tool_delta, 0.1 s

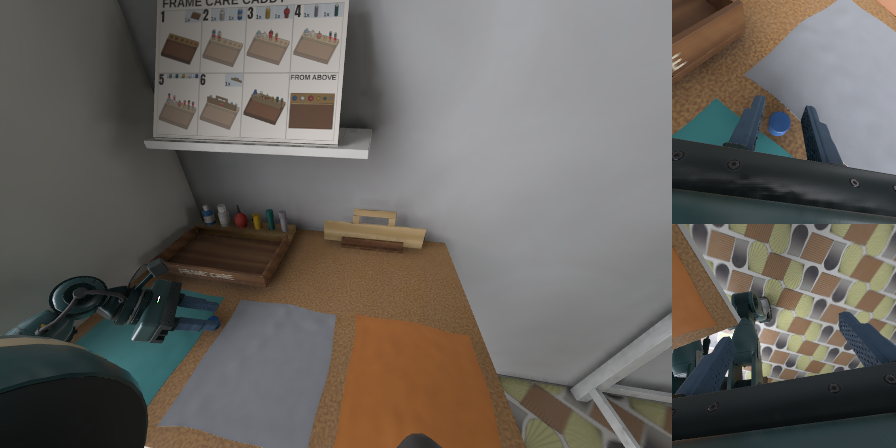R 405 294 17, -1 100 0, 95 1 -31, 110. L -275 438 301, 70 65 29, 37 1 -93, 40. Base. Head 18 33. Camera 474, 0 55 84, 100 0 0

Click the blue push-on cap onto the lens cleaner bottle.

L498500501499500501500
